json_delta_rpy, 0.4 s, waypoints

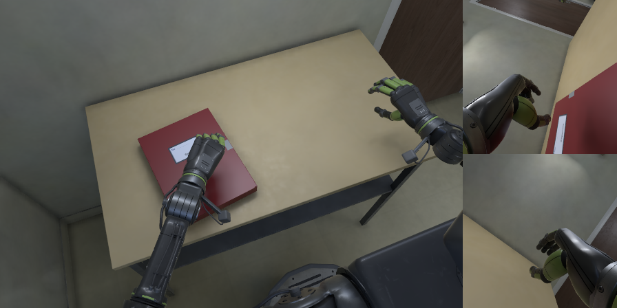R 475 -236 157, 75 12 -65, 64 12 76, 41, tips 15 19 124, 21 74 125, 4 74 125, -12 75 122, -28 77 109. L 524 227 124, 75 -11 -66, -36 76 -54, 32, tips 15 -14 125, 15 -79 125, 6 -44 74, -10 -40 66, -21 -39 60. Base. Camera 48 313 904, 48 -15 -86, -35 -94 -4

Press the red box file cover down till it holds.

{"right": {"position": {"x": 0.0, "y": 0.2, "z": 0.0}, "thumb": {"thumb_x": -0.1, "thumb_y": 0.3, "thumb_z": 0.0}, "little": {"little_x": 0.0, "little_y": 0.2, "little_z": 0.0}}, "left": {"position": {"x": -23.4, "y": 32.6, "z": 18.0}, "rotation": {"roll": -16.3, "pitch": 4.4, "yaw": 17.6}, "thumb": {"thumb_x": 0.1, "thumb_y": -0.1, "thumb_z": -0.3}, "index": {"index_x": 0.0, "index_y": 0.2, "index_z": 0.0}, "middle": {"middle_x": 0.0, "middle_y": 0.0, "middle_z": -0.3}, "ring": {"ring_x": 0.0, "ring_y": 0.1, "ring_z": 0.0}, "little": {"little_x": 0.2, "little_y": 0.0, "little_z": 0.1}}}
